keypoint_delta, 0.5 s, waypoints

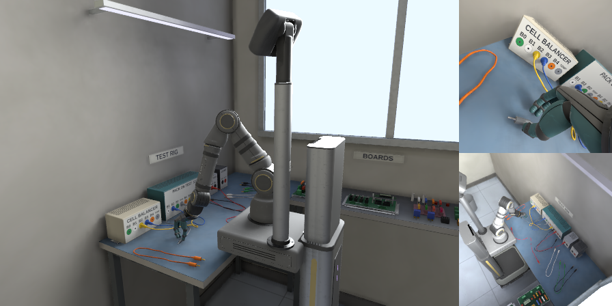R -216 607 1127, -6 99 -9, -70 3 72, 22, tips 13 23 104, 17 56 105, 3 59 106. Base. Camera 625, 0 22 98, 100 2 0

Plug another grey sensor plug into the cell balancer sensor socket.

R518455517497501504503501497t500500500i500500501m501497499 B500500500
